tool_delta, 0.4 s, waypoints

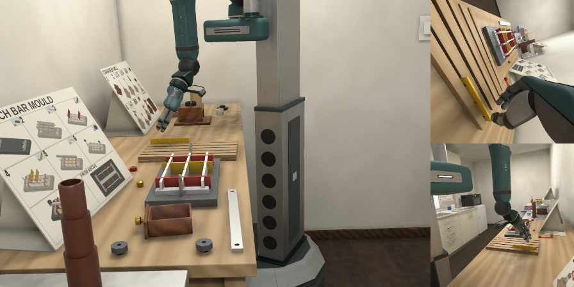R -195 330 1483, -48 88 4, -8 1 -100, 18, tips 15 31 124, 21 63 125, 5 64 125. Base. Camera 412, -1 26 97, 100 5 0

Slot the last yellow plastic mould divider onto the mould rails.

R523501539500501501501t500500500i500500500m500500500 B500500500
